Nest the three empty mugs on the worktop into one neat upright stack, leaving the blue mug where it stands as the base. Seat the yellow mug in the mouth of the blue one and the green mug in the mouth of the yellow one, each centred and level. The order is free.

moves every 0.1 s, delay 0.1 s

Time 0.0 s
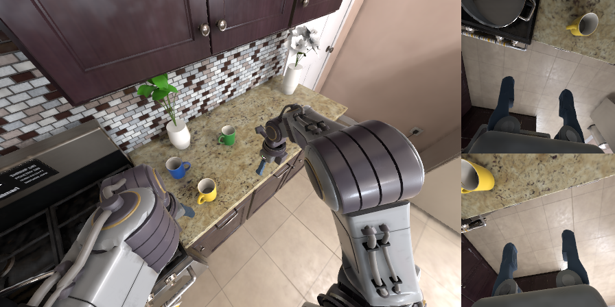C554 R531625328500600500577500564072e531539274 L465600273500600500576500565072e464537209

hold
B499499503
B498495512
B496491523
B495486536
B493482547
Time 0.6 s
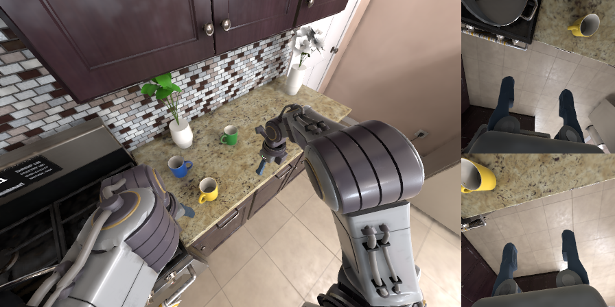C553 R532624326500600500575500566072e534539272 L468599269500600500575500567072e470536205

B491477557
B490474564
B489471571
B489469577
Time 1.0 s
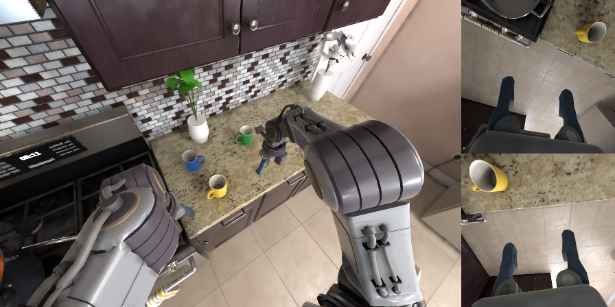C553 R530624327500600500573500568072e533539273 L468599268500600500573500569072e472536203

B489468580
B489468581
B489468581
B489468579
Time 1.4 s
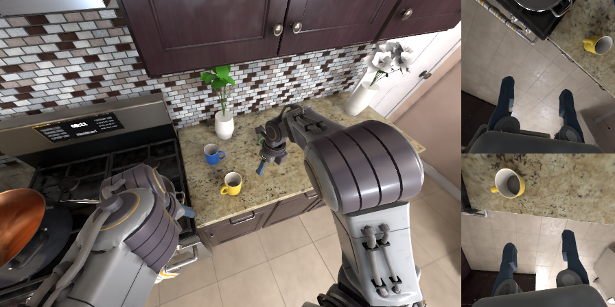C553 R529626330500600500572500570072e534541277 L468601270500600500571500570072e474538205

B489470574
B490473568
B491476560
B492480551
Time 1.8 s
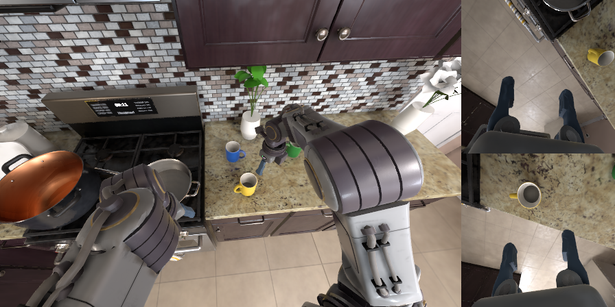C553 R527629333500600500573500568072e530543279 L465603274500600500573500569072e468541209

B494484541
B495488530
B497493518
hold
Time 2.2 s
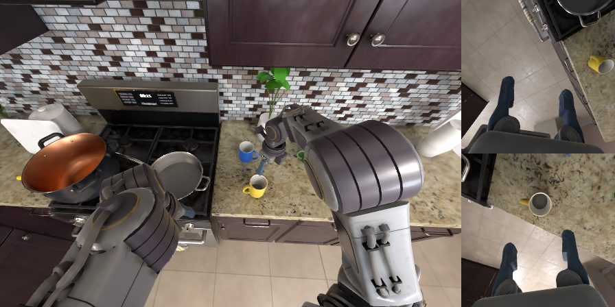C553 R533626328500600500575500566072e535541274 L469601271500600500574500567072e471539207

hold
hold
hold
hold
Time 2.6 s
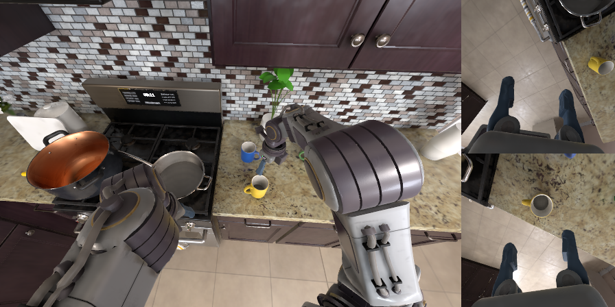C553 R534626328500600500576500565072e535541273 L469601271500600500575500566072e469539207

R502509502504506503477
R505518504508511505500
R507525506511516507500
R508527507512517508500
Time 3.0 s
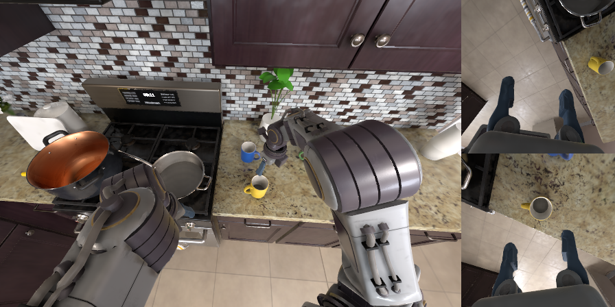C553 R535631329496600507582499558064e535541274 L469601271500600500575500566072e470539207

R509528507512518508500
R509528507512518509500
R509528506513518509500
R509528506513518509500
